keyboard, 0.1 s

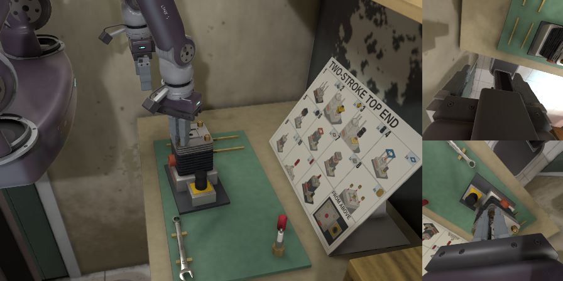R -72 503 716, 0 100 0, -91 0 41, 12. L -190 457 945, 0 100 0, 30 0 -95, 94. Base. Camera 677, 0 58 81, 100 0 0

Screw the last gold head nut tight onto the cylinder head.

R> e7 x5
